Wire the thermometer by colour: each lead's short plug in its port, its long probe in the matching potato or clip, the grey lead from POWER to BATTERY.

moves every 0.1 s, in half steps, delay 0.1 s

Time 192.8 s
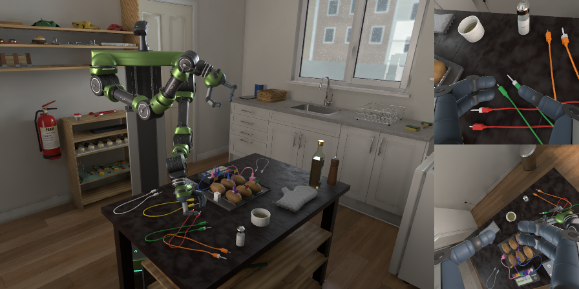C518 R507555549542585470410536475034t500474629i512525630m488525631e419573601 L483672533566575496460530414034t500526629i512475630m488475630e452629637

B502482521
hold
hold
hold
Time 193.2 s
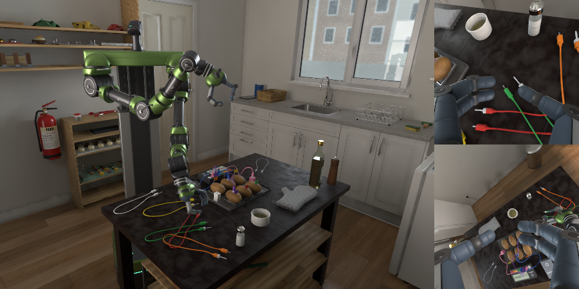C518 R509555553544585472411536471034t500474629i512525630m488525631e417573599 L486672536566575499464530412034t500526629i512475630m488475630e447630638

hold
hold
hold
hold
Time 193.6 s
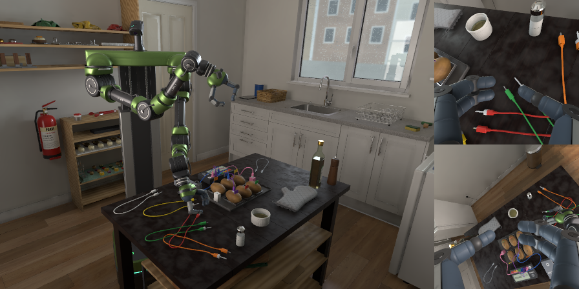C518 R510555553544585472411536471034t500474629i512525630m488525631e417573599 L486673536566576499464530412034t500526629i512475630m488475630e448629638

hold
L500498502
hold
hold
